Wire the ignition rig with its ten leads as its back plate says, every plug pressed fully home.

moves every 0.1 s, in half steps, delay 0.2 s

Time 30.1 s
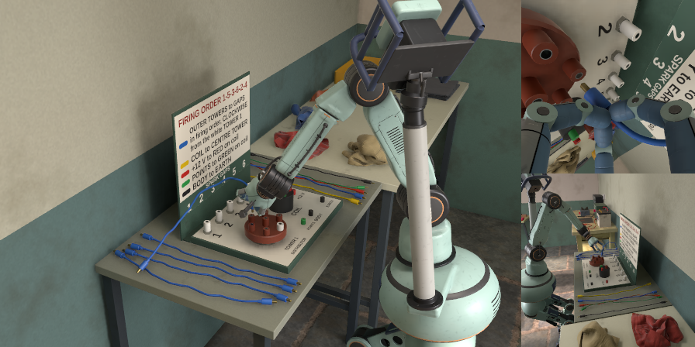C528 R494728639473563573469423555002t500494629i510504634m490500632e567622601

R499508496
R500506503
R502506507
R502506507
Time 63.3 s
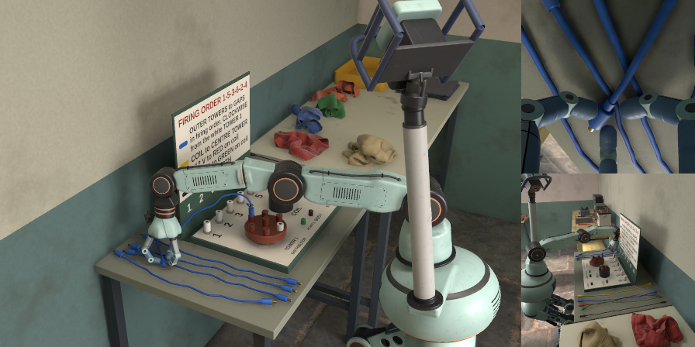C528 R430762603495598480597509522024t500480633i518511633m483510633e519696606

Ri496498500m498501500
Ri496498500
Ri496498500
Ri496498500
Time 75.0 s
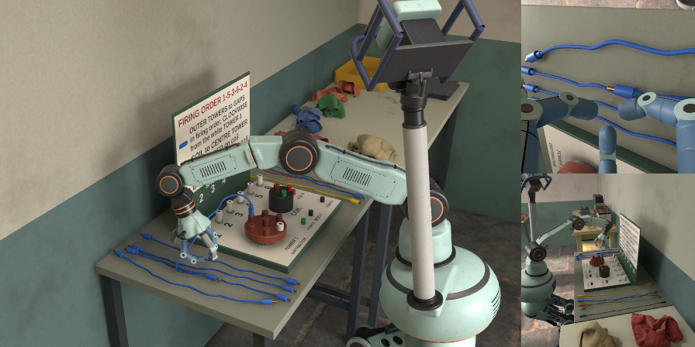C528 R465745584539591483448537577023t500480632i517510632m483509632e524670597

R499532501486470497500
R500534503491484497500
R501536501497494500500
R501522501
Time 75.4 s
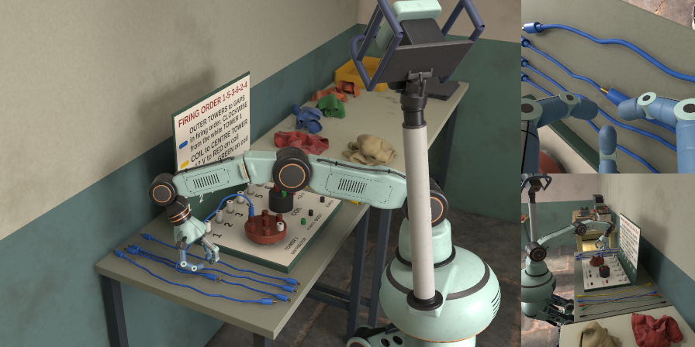C528 R464751585546587484428548551023t500480632i517510632m483509632e521682597

R500508500
hold
hold
R500512503
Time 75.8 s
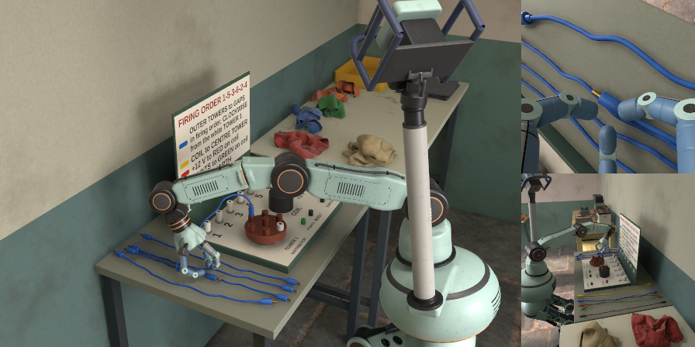C528 R464756585547587484427549548023t500480632i517510632m483509632e520685597

R500524506
R499530504
R499526501
R500516500
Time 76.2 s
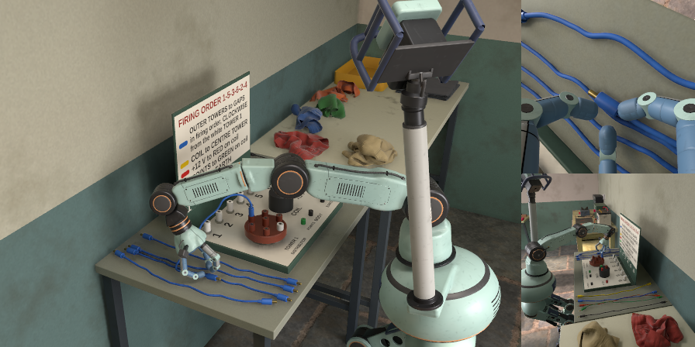C528 R464759586547587484427549548023t500480632i517510632m483509632e520686597

hold
hold
Ri501501501
Rt500505501i497498501m504498501
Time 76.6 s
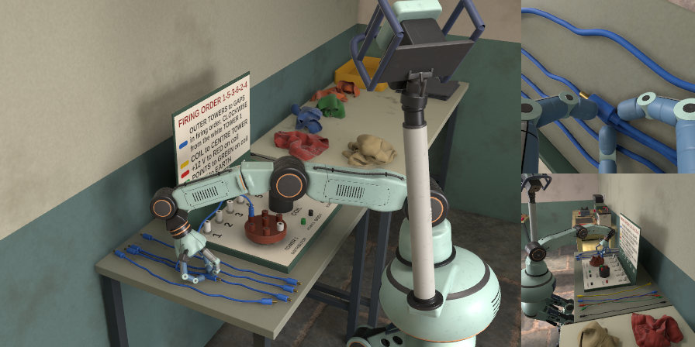C528 R464762586547587484427548548023t500480632i517509632m483509632e519688597

hold
Rt500505500i496498500m504498500
Rt500505500i495498500m505497500
R499508501i495498500m505497500
Rt500500499i498499500m505498500
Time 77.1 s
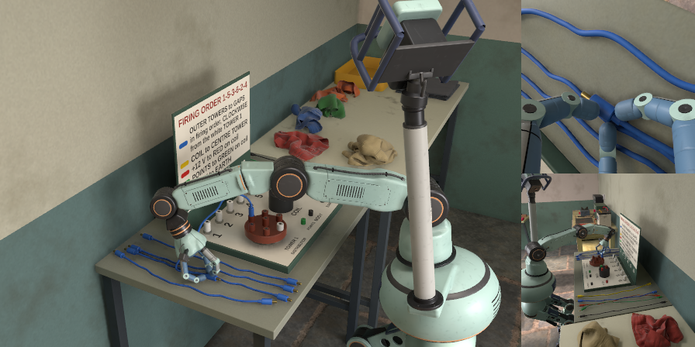C528 R464761586547587484427548548017t500482633i514508633m486508633e519688597

Rt500501499i497498497m503499497
Rt500503498i494497495m506497494
Rt500508497i489495493m510495492
hold
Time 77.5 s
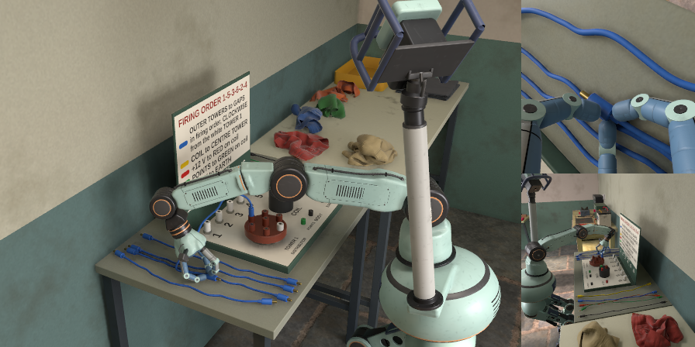C528 R464761586547587484427548548013t500483632i512506633m488506634e519689597

Rt500505499
hold
R503506500
hold
